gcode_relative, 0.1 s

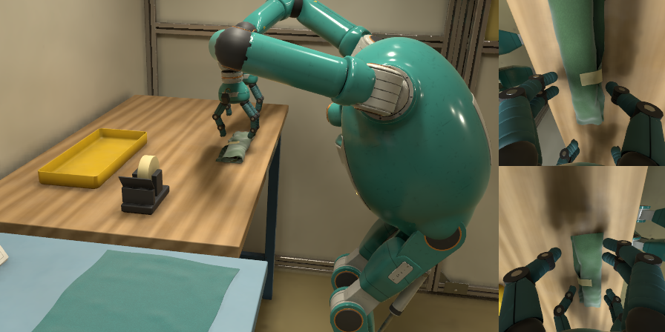R 452 -113 938, 1 1 -100, -100 -1 -1, 60, tips 0 -39 145, 12 38 146, -12 38 146. L 438 15 913, -11 -1 -99, 98 -14 -11, 69, tips 0 44 145, 12 -42 146, -12 -42 147. Base. Camera 149 1434 1364, 16 -92 -36, -98 -19 3

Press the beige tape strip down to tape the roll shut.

T1 G91 G1 X0.0 Y0.0 Z0.0 A0.0 B0.0 C0.0 S60.7
T2 G91 G1 X-0.2 Y-0.5 Z0.5 A-0.2 B-1.0 C1.6 S70.1
